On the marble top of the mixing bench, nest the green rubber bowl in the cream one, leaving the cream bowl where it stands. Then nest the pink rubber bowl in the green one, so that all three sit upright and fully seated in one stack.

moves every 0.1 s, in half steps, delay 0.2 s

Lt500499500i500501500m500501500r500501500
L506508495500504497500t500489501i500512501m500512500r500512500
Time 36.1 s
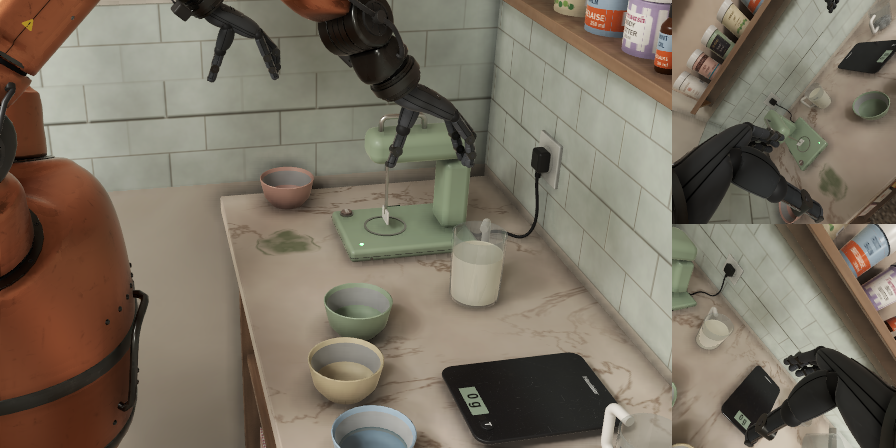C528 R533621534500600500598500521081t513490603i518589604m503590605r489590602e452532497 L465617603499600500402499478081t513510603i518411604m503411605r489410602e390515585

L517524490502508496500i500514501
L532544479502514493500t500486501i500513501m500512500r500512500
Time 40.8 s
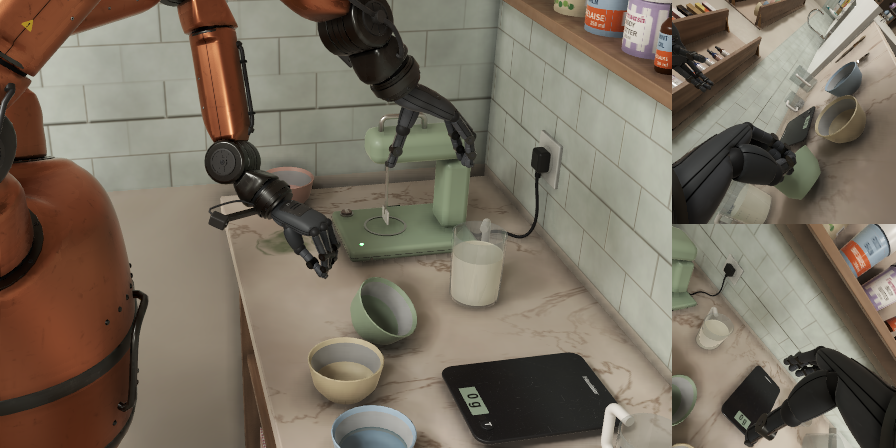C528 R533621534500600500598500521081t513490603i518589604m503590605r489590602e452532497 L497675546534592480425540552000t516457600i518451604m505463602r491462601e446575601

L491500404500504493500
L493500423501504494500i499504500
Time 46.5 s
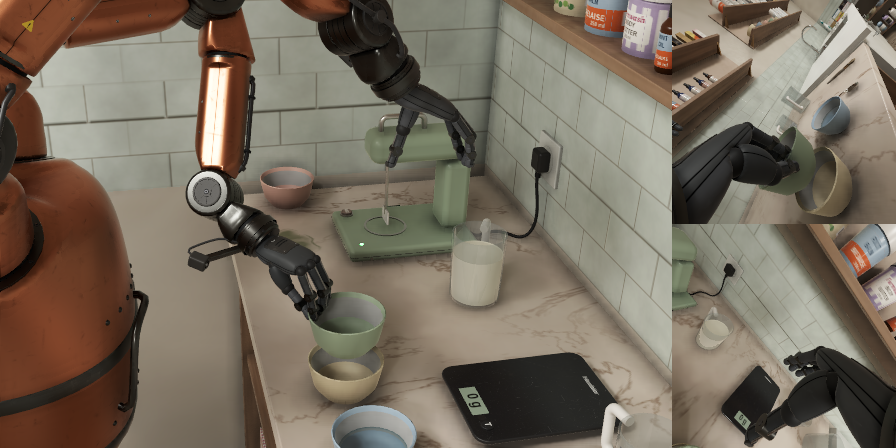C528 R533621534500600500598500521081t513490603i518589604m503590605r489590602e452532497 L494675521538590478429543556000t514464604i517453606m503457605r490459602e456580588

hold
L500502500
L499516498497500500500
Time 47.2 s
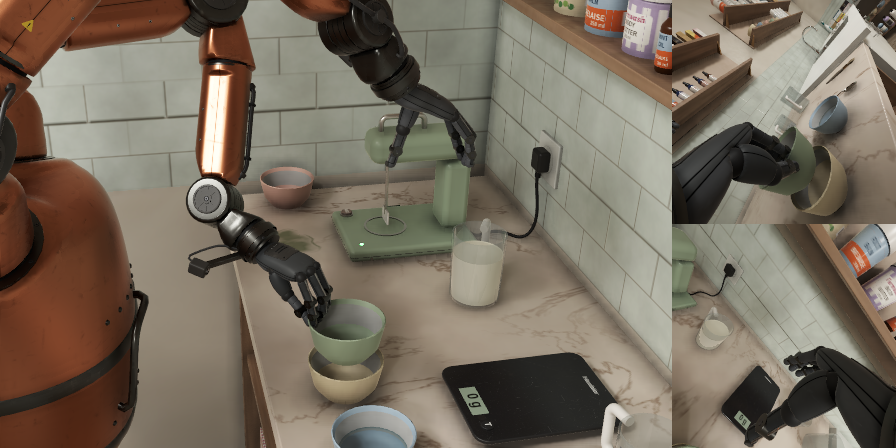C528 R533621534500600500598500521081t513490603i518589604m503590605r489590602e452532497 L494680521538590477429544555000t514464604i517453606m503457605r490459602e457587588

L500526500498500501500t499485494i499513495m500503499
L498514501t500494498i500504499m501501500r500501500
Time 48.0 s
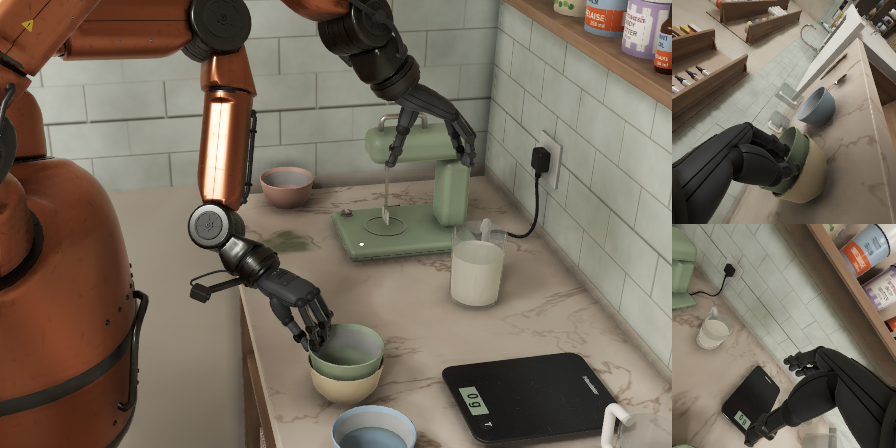C528 R533621534500600500598500521081t513490603i518589604m503590605r489590602e452532497 L494688521537590477429544555004t514468605i517449606m503452605r489456601e457593587

Li500501500
L499496498t500503500i500499500m500497500r500496501
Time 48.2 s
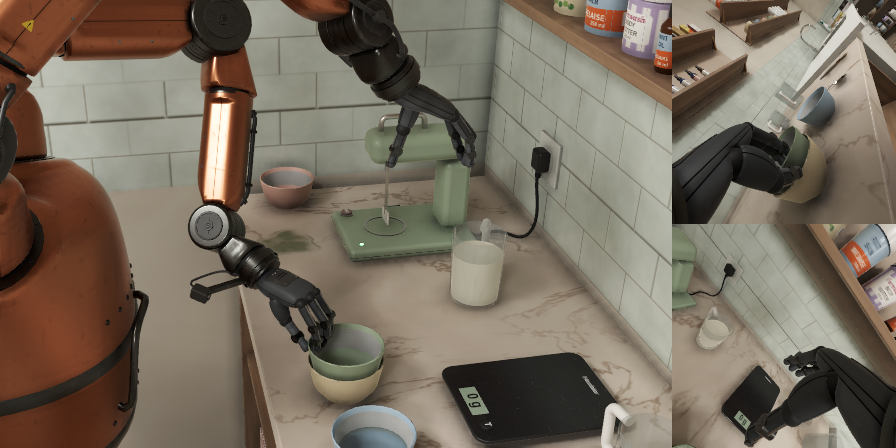C528 R533621534500600500598500521081t513490603i518589604m503590605r489590602e452532497 L494688521537590477429544555018t513475604i517443605m503446605r489447602e457593587

L497482502t500502500i500499500
L495462506
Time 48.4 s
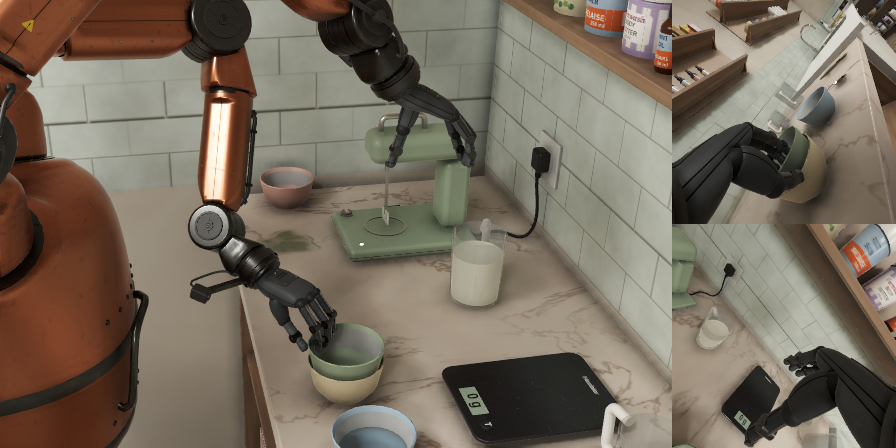C528 R533621534500600500598500521081t513490603i518589604m503590605r489590602e452532497 L494688521537590477429544555019t513476604i517444605m503445605r489445602e457593587

L489440518500498500500r500499500
L485428536500494500500
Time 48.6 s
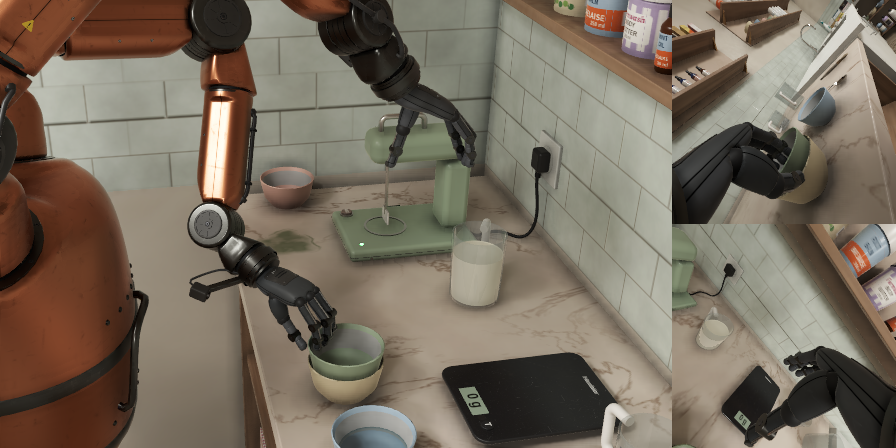C528 R533621534500600500598500521081t513490603i518589604m503590605r489590602e452532497 L494685521537590477429544555022t513478604i517443605m503443605r489443602e457589588

L482448566500488500500
L480476590500482500500
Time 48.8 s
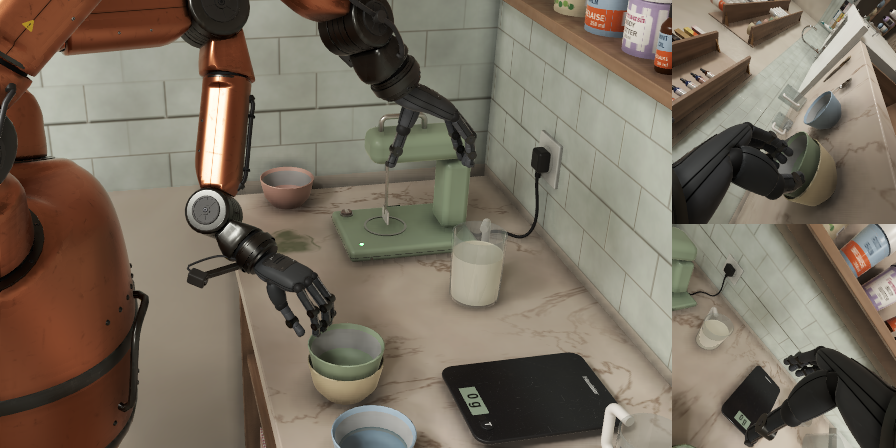C528 R533621534500600500598500521081t513490603i518589604m503590605r489590602e452532497 L493678524538590477428544554023t513478604i517443605m503443605r489442602e454581591

L479494603501480502500
L482502606500478503500
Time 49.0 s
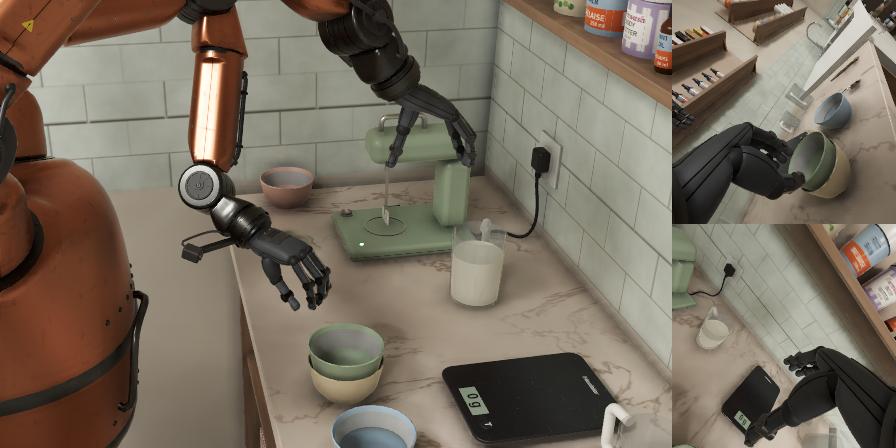C528 R533621534500600500598500521081t513490603i518589604m503590605r489590602e452532497 L490673532539590479425544550023t513478604i517443605m503443605r489442602e450578597

L483504605500478503500
L481504604501478502500
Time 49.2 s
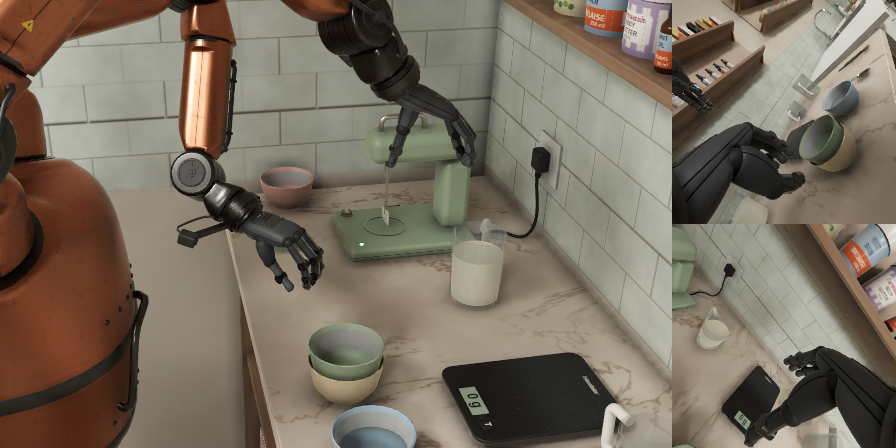C528 R533621534500600500598500521081t513490603i518589604m503590605r489590602e452532497 L488673544540590483421543544023t513478604i517443605m503443605r489442602e445576603

L481504604500478500500
L481504604498478501500
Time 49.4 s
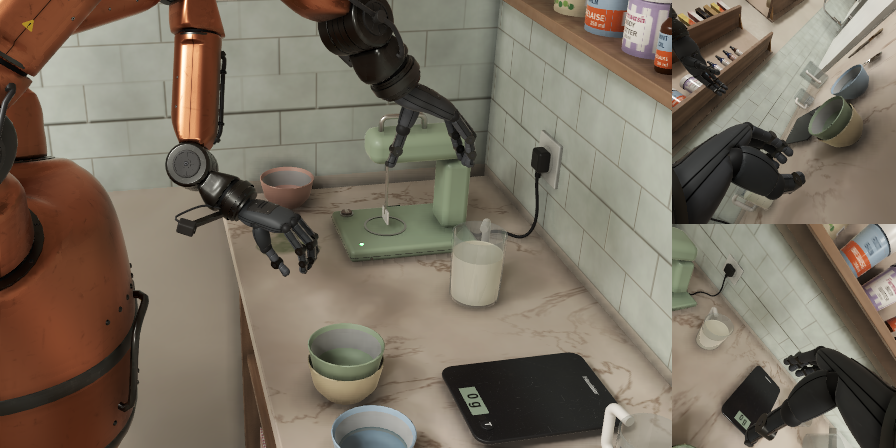C528 R533621534500600500598500521081t513490603i518589604m503590605r489590602e452532497 L486674555540591486417542537023t513478604i517443605m503443605r489442602e440575608

L482504606500480503500
L483502605501480502500
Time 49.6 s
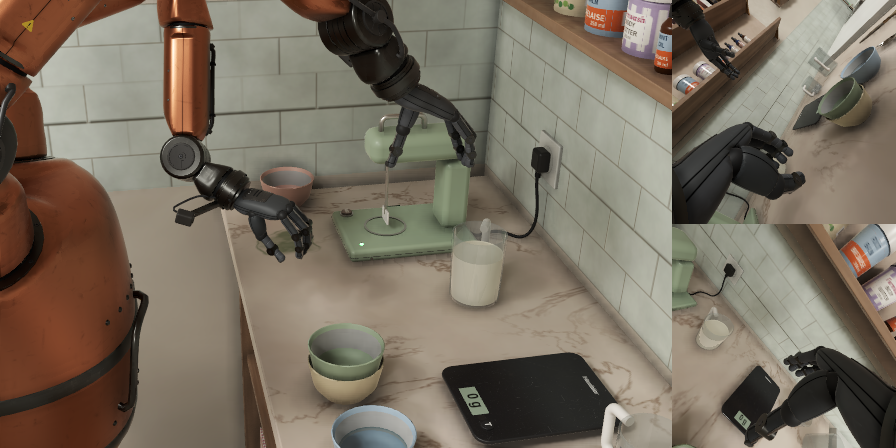C528 R533621534500600500598500521081t513490603i518589604m503590605r489590602e452532497 L484674567541591489414542530023t513478604i517443605m503443605r489442602e434574612

L482504603501478502500
L482504603498478501500
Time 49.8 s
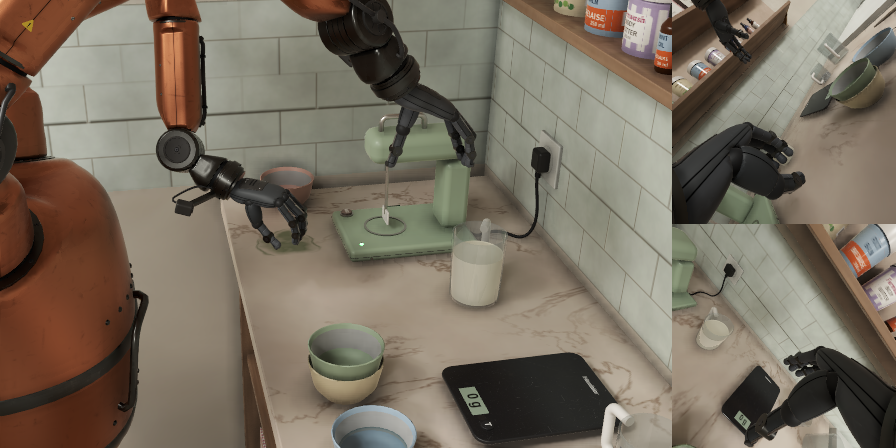C528 R533621534500600500598500521081t513490603i518589604m503590605r489590602e452532497 L482675578541591492412541523023t513478604i517443605m503443605r489442602e429572615

L482502606498478501500
L482502606500478503500
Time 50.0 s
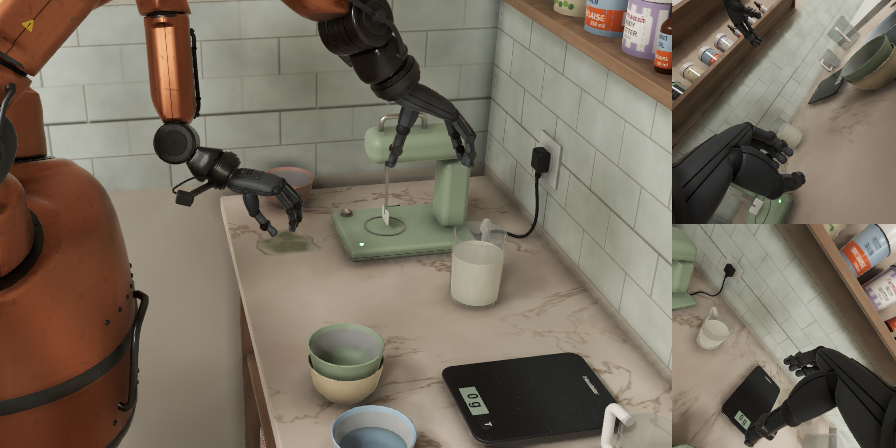C528 R533621534500600500598500521081t513490603i518589604m503590605r489590602e452532497 L480675590541591496410541516023t513478604i517443605m503443605r489442602e424571618

L482504603500478503500
L483502605500478500500
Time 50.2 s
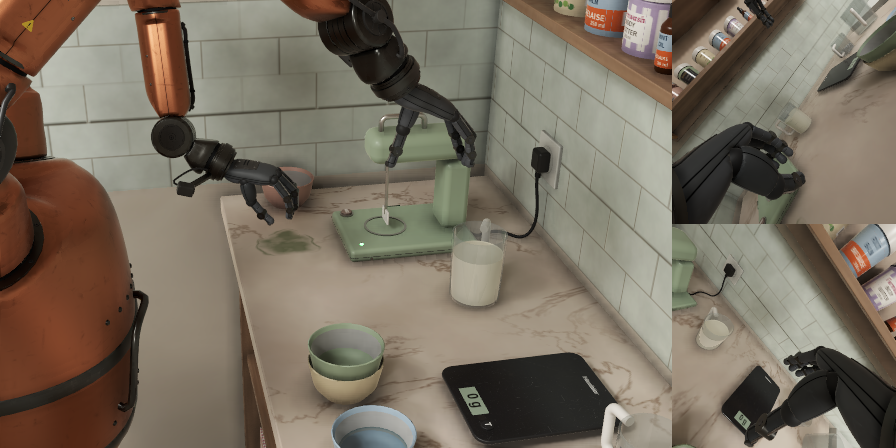C528 R533621534500600500598500521081t513490603i518589604m503590605r489590602e452532497 L478675601540591498409540508023t513478604i517443605m503443605r489442602e420570620

L483502605500478500500
L481504604498478501500
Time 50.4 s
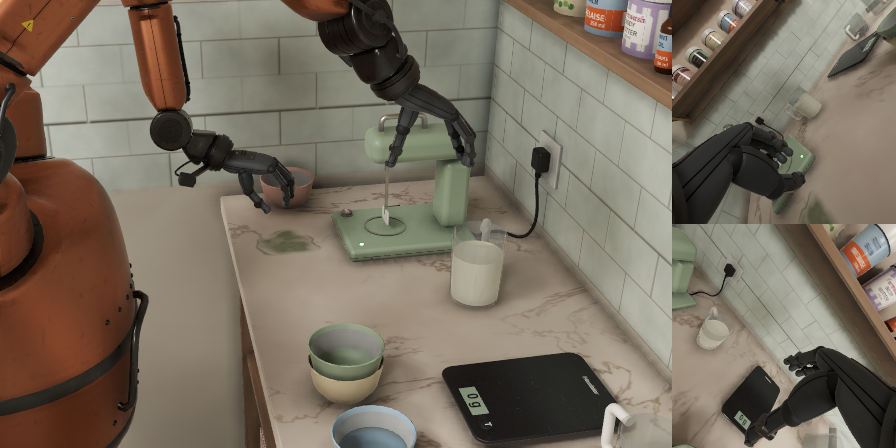C528 R533621534500600500598500521081t513490603i518589604m503590605r489590602e452532497 L476676613540592501408540500023t513478604i517443605m503443605r489442602e416570621

L481504604500478503500
L482504603500478503500
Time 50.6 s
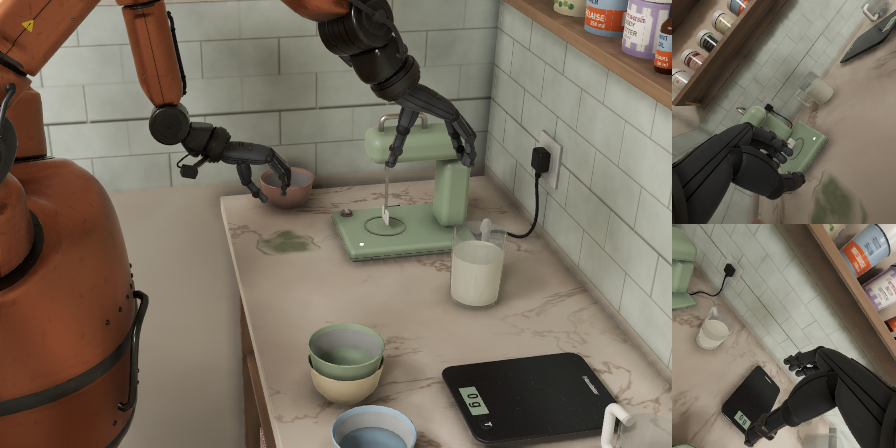C528 R533621534500600500598500521081t513490603i518589604m503590605r489590602e452532497 L474676624539592504408540493023t513478604i517443605m503443605r489442602e413571623

L482502603500478500500
L482502603500478500500
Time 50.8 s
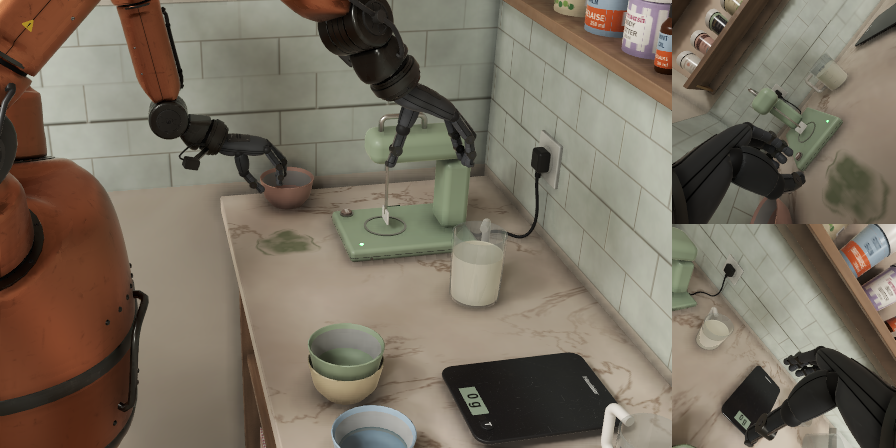C528 R533621534500600500598500521081t513490603i518589604m503590605r489590602e452532497 L472677636538592507409538485023t513478604i517443605m503443605r489442602e411572624

L483502598498480501500
L486502588498482501500
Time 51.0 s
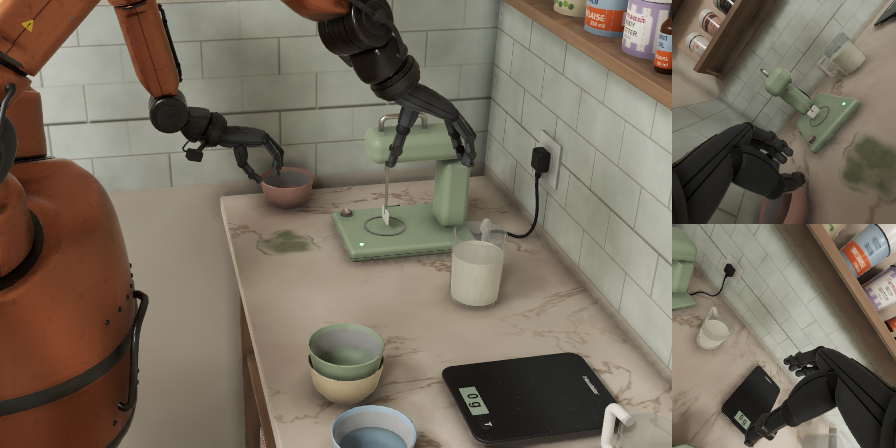C528 R533621534500600500598500521081t513490603i518589604m503590605r489590602e452532497 L470677648537592510410538477023t513478604i517443605m503443605r489442602e409573625

L489502566500486500500
L492500543500490500500
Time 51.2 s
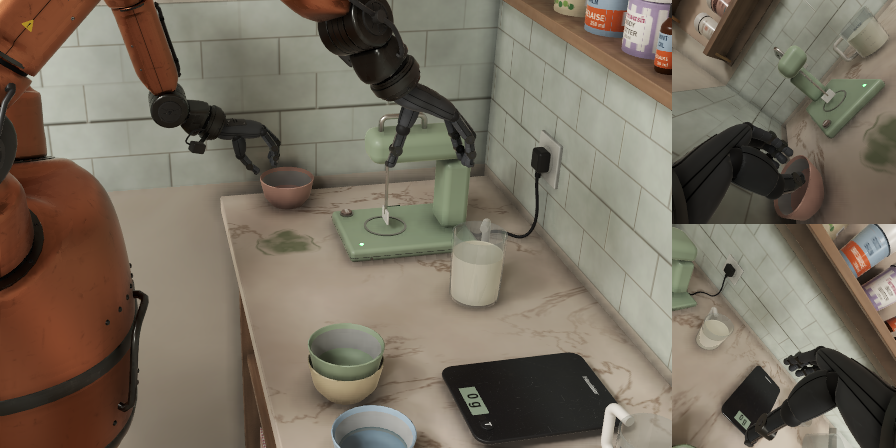C528 R533621534500600500598500521081t513490603i518589604m503590605r489590602e452532497 L468678658536593512412538471023t513478604i517443605m503443605r489442602e408576626

L495498524501494502500
hold
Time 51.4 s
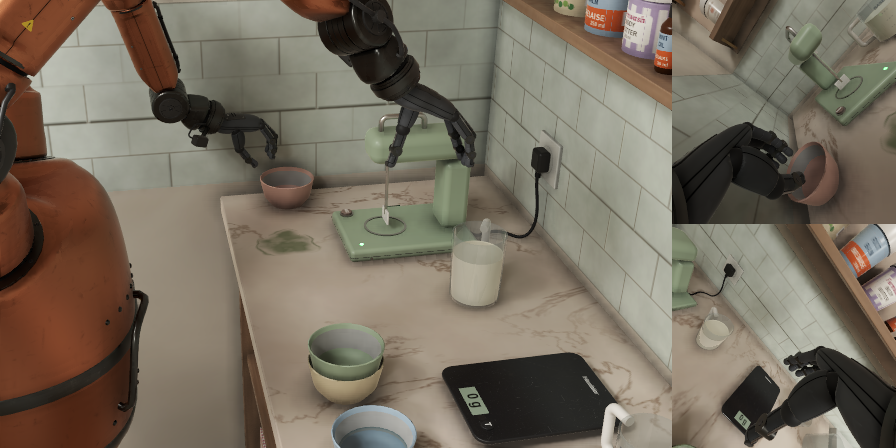C528 R533621534500600500598500521081t513490603i518589604m503590605r489590602e452532497 L467678665535593513414537466023t513478604i517443605m503443605r489442602e407577626

hold
hold
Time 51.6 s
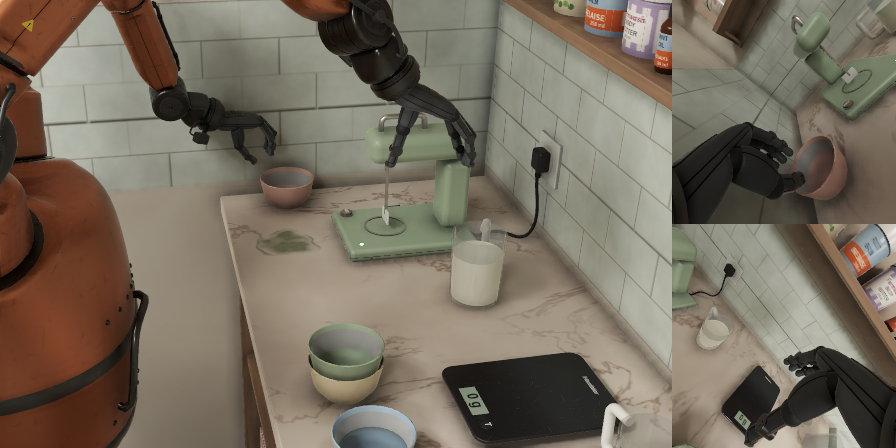C528 R533621534500600500598500521081t513490603i518589604m503590605r489590602e452532497 L466678667534593514414537465023t513478604i517443605m503443605r489442602e407577626

hold
L503518490
L505538484
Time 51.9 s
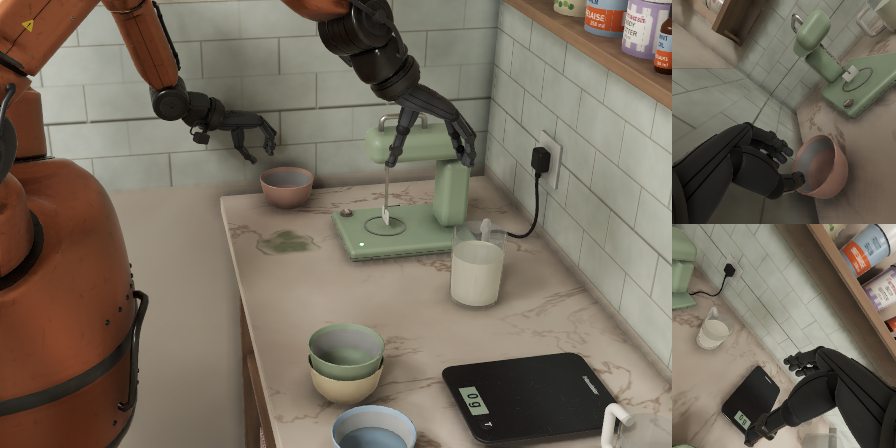C528 R533621534500600500598500521081t513490603i518589604m503590605r489590602e452532497 L466678667534593514414537465023t513478604i517443605m503443605r489442602e407577626

L505552484499500498500
L506556488t500495500i500504500m500504500r500506500
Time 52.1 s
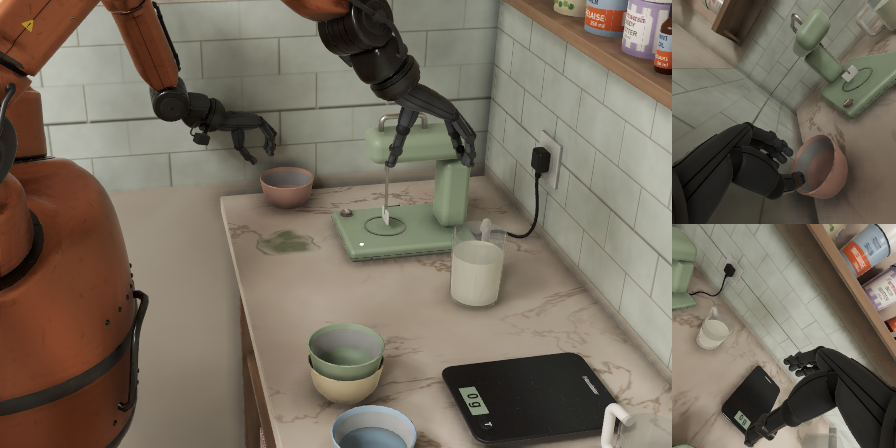C528 R533621534500600500598500521081t513490603i518589604m503590605r489590602e452532497 L467681665534593514414537465023t513478604i517443605m503443605r489442602e408580626

L506550495
L506538498i500504500m500504500r500506500
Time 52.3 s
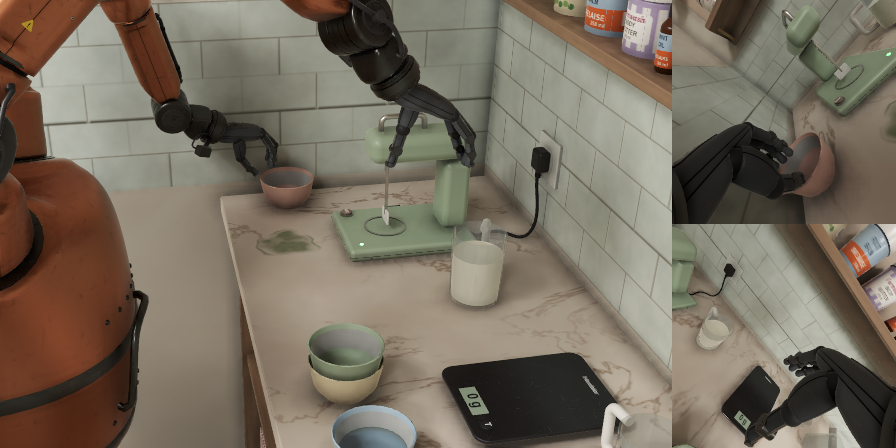C528 R533621534500600500598500521081t513490603i518589604m503590605r489590602e452532497 L467687664535593514414537465023t513478604i517443605m503443605r489442602e409586626

L503522500t500496500i500504500m500505500r500506500
Lt500496500i500504500r500506500
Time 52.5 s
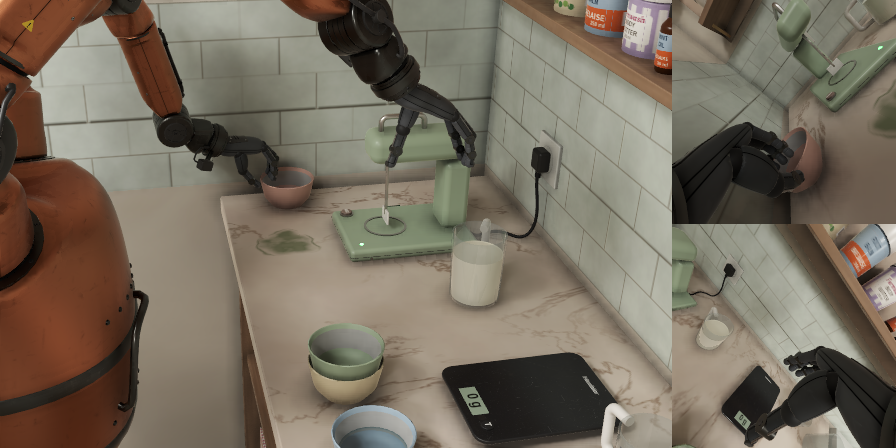C528 R533621534500600500598500521081t513490603i518589604m503590605r489590602e452532497 L468692663535593514414537465016t513475604i517446605m503446605r489447602e410591626

Li500504500m500505500r500506500
Lt500496500i500505500m500505500r500506500
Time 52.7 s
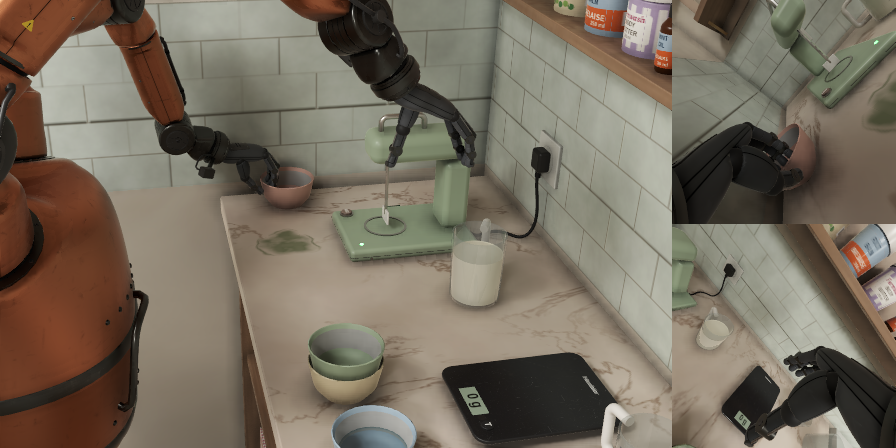C528 R533621534500600500598500521081t513490603i518589604m503590605r489590602e452532497 L468694664535593514414537465012t513473604i517448605m503449605r489450603e410592626

Lt500496500i500505500m500505500
Lt500496500i500505500m500505500
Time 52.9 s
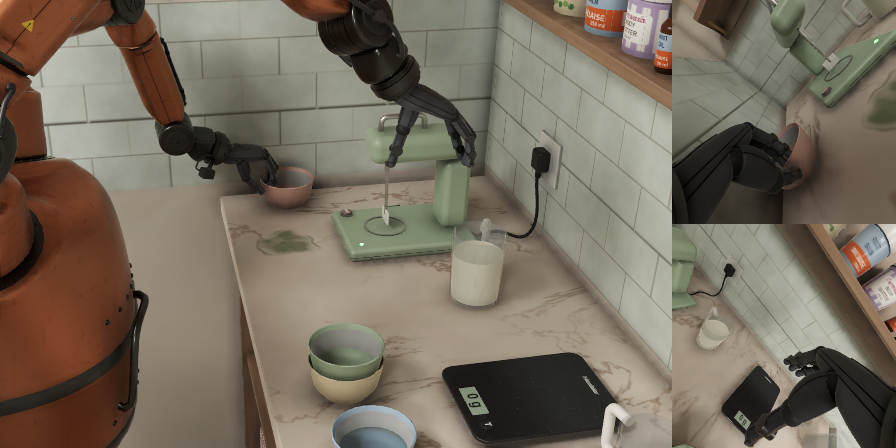C528 R533621534500600500598500521081t513490603i518589604m503590605r489590602e452532497 L468694664535593514414537465007t513471604i517451605m503451605r489454603e410592626

Lt500496500i500505500m500505500
Lt500495498i500503498m500501499r500503499
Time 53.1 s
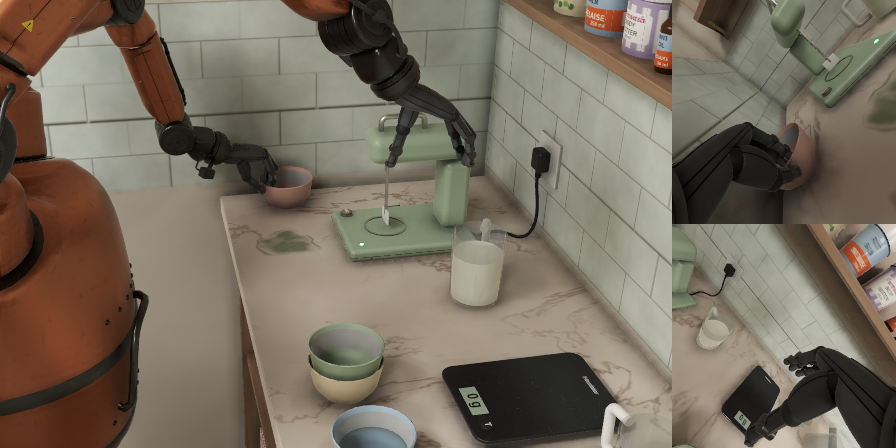C528 R533621534500600500598500521081t513490603i518589604m503590605r489590602e452532497 L468694664535593514414537465002t513469604i517453606m503454605r489456603e410592626

L500496500t501483493i500509496m501503498r501504498
L500480500t503473486i499515492m501505496r501505498
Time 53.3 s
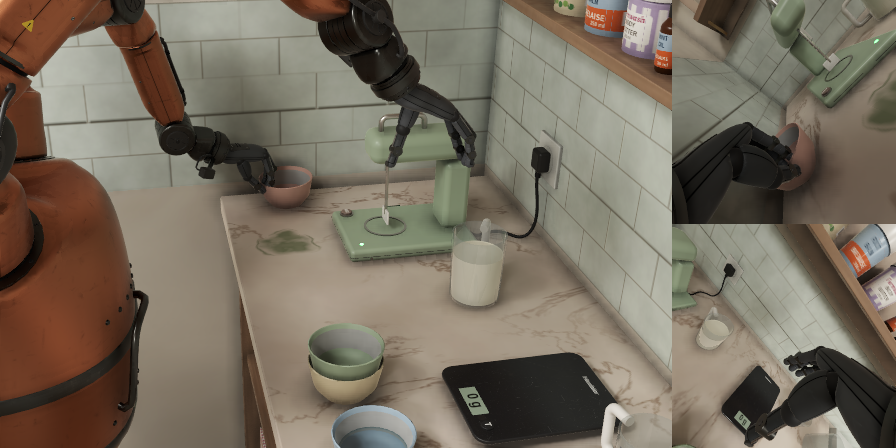C528 R533621534500600500598500521081t513490603i518589604m503590605r489590602e452532497 L468693663535593514414537465000t513468605i517454606m503457605r489457603e410592626

L500460497t503472485i499517492m501506496r501505498
L502438489500502500500i498518491m500507496
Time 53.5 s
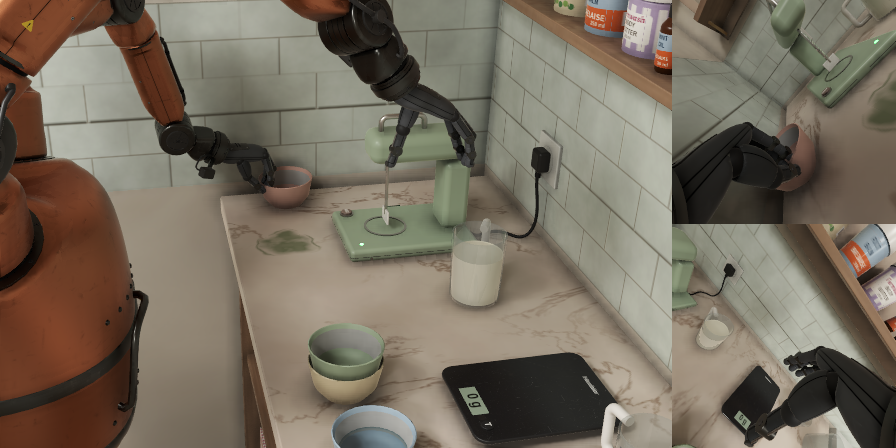C528 R533621534500600500598500521081t513490603i518589604m503590605r489590602e452532497 L468693663535593514414537465000t513466604i518454605m503457604r489458602e410590626

L504424475500506500500
L509434446502512499500i499519491
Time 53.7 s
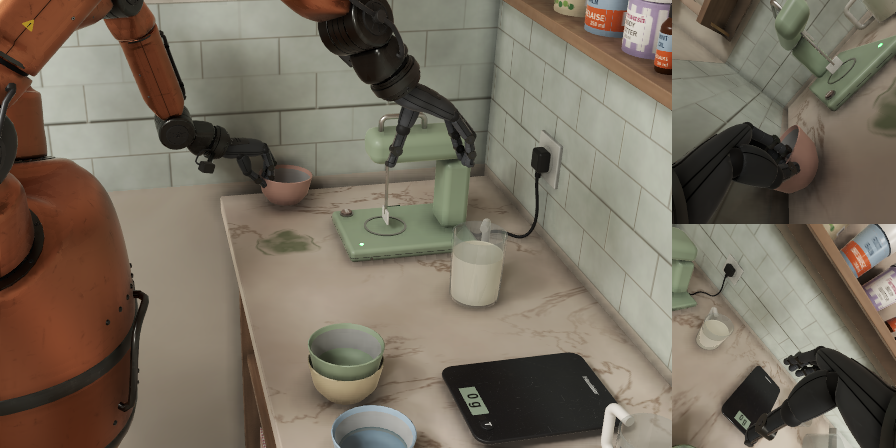C528 R533621534500600500598500521081t513490603i518589604m503590605r489590602e452532497 L468688663535593514414537465000t514465603i518454605m504457604r489458602e410584626

L515454419502516499500m501506497
L517476405502520499500
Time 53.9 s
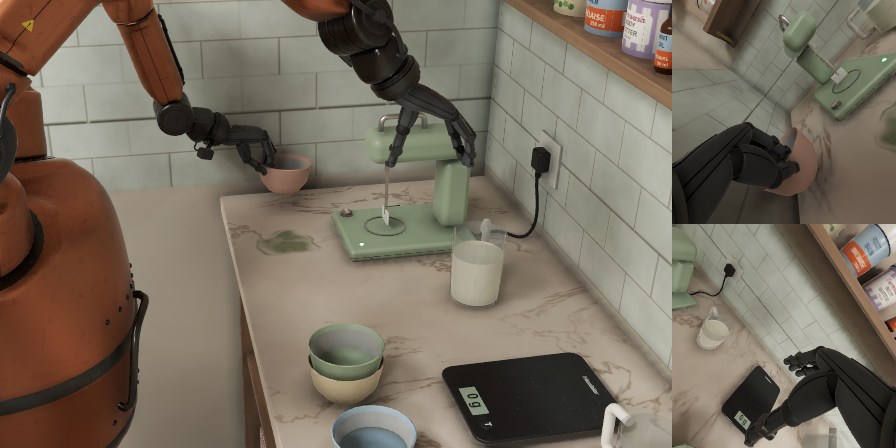C528 R533621534500600500598500521081t513490603i518589604m503590605r489590602e452532497 L469679660535593513413537468000t514465603i517454605m503458604r489459602e409575625

L518488397502522499500
L517494395502522499500
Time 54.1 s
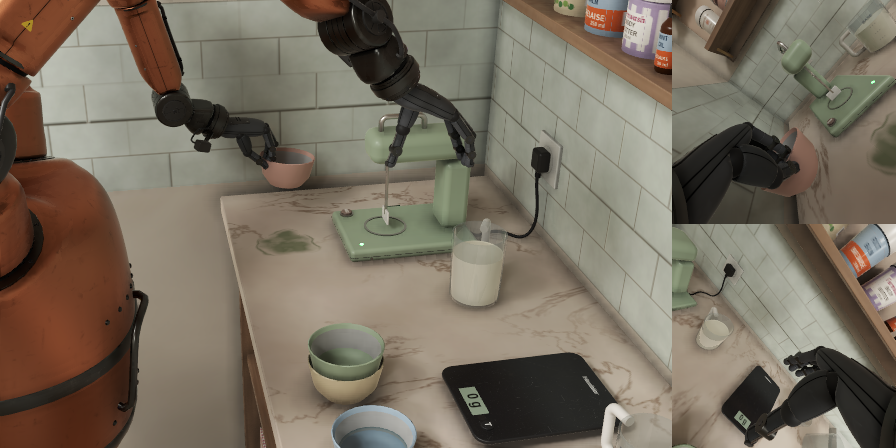C528 R533621534500600500598500521081t513490603i518589604m503590605r489590602e452532497 L471675650536592512411538474000t514465603i518454606m503458604r489459602e411571624

L517494395502522499500
L517494395502522499500
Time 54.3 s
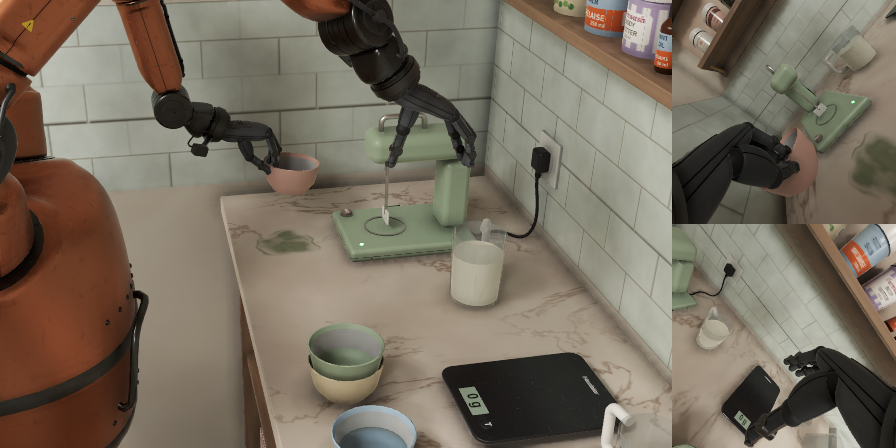C528 R533621534500600500598500521081t513490603i518589604m503590605r489590602e452532497 L473675638537592509410538481000t514465603i518454606m503458604r489459602e413569622

L518494394502522499500
L518494394502522499500t501475487i499520490
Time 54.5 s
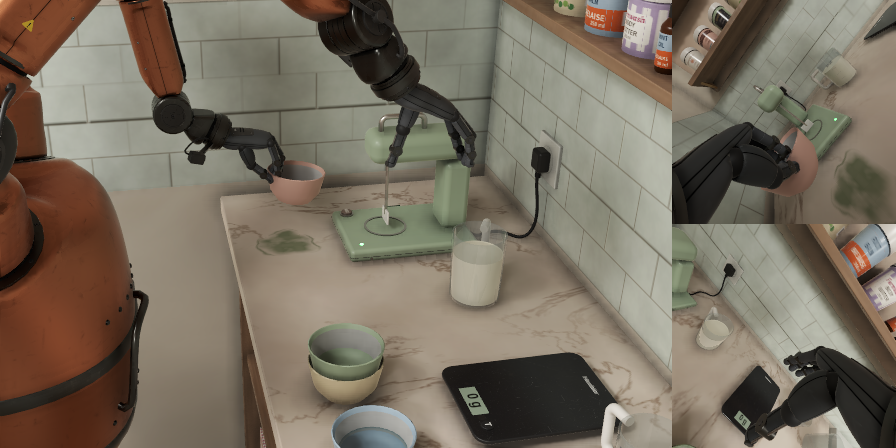C528 R533621534500600500598500521081t513490603i518589604m503590605r489590602e452532497 L475674627538592507409539489000t514465603i518454606m503458604r489459602e416568621

L518494394502522499500
L518494394499522498500
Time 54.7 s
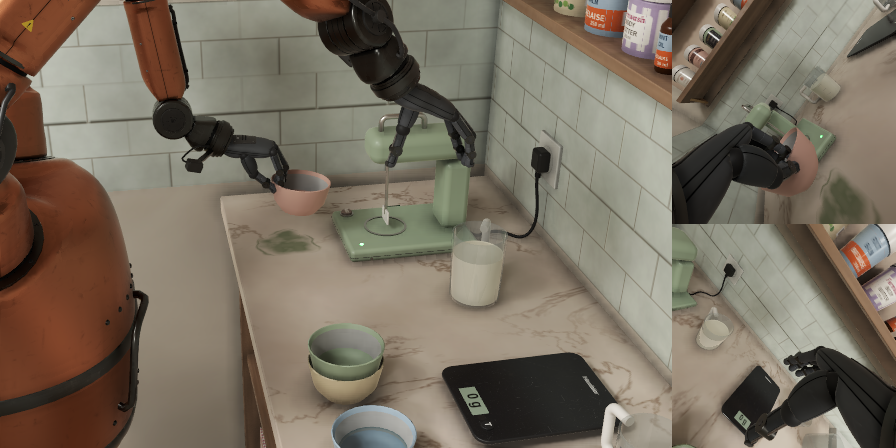C528 R533621534500600500598500521081t513490603i518589604m503590605r489590602e452532497 L477673615539592504408539497000t514465603i518454606m503458604r489459602e419568620

L518494394499522498500
L517494395502524499500
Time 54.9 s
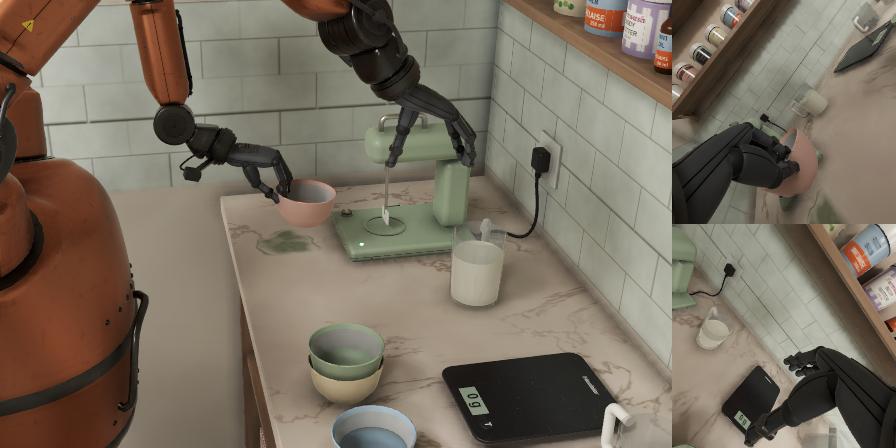C528 R533621534500600500598500521081t513490603i518589604m503590605r489590602e452532497 L479673604540592501408540505000t514465603i516454606m503458604r489460602e423568618

L517494395502522499500
L518494394500522497500
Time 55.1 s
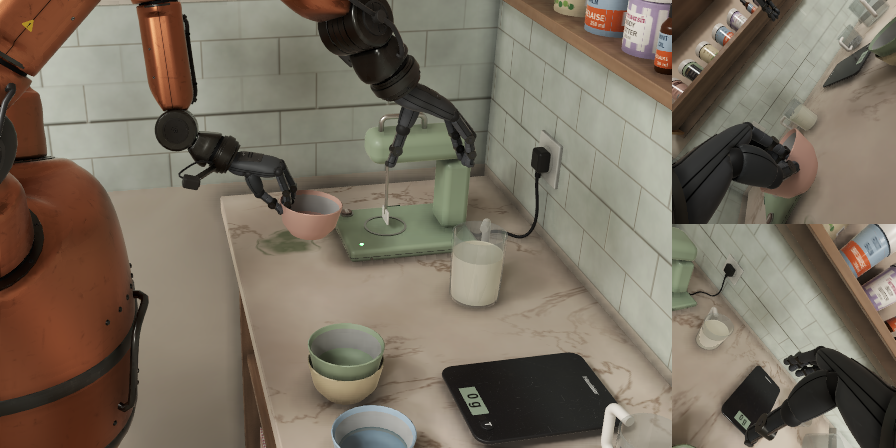C528 R533621534500600500598500521081t513490603i518589604m503590605r489590602e452532497 L482672592540591498409540512000t514465603i516454606m503458604r489460602e427568615

L518494394500522497500
L517494395500522497500
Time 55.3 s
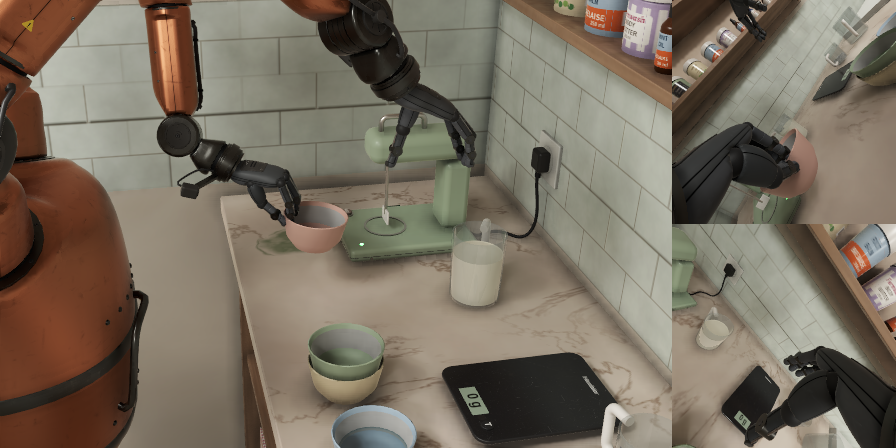C528 R533621534500600500598500521081t513490603i518589604m503590605r489590602e452532497 L484672581541591495411541520000t514465603i516454606m503458604r489460602e432569613

L517494395500522500500
L518492394500522500500
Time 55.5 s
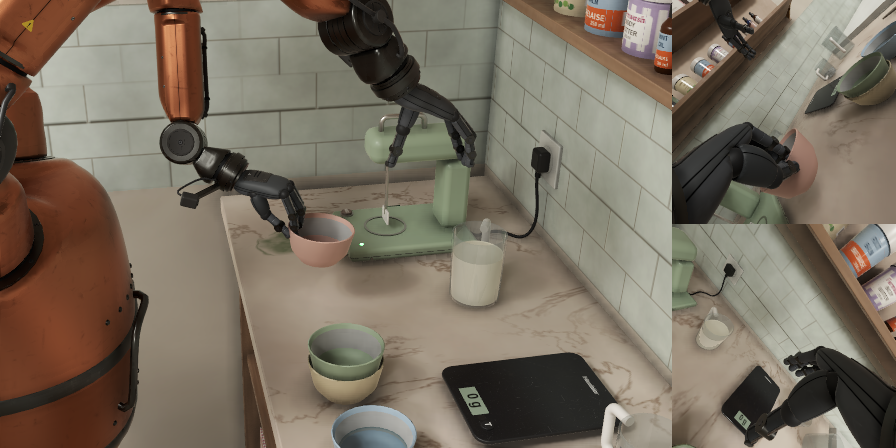C528 R533621534500600500598500521081t513490603i518589604m503590605r489590602e452532497 L486671569541591492413542528000t514465603i516454606m503458604r489460602e437570609

L518492394500522497500
L518494397500522497500t500475487i500521489
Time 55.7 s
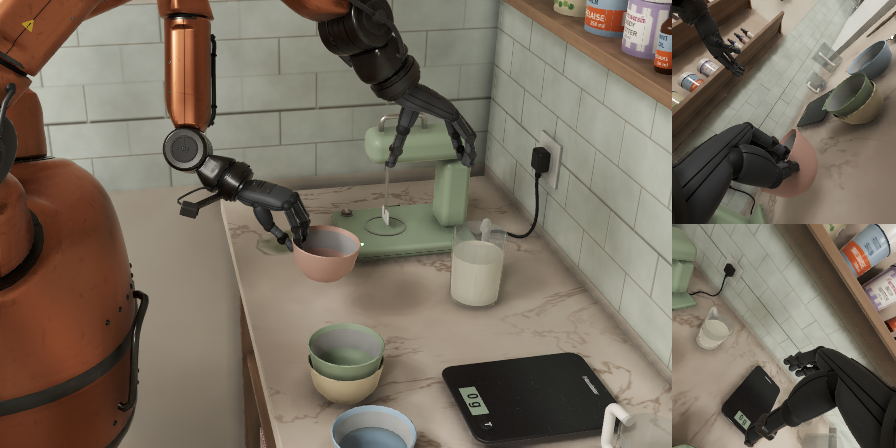C528 R533621534500600500598500521081t513490603i518589604m503590605r489590602e452532497 L488671558540591488416542535000t514465603i516454606m503458604r489460602e442571604

L518494397500522497500
L517494402500520497500
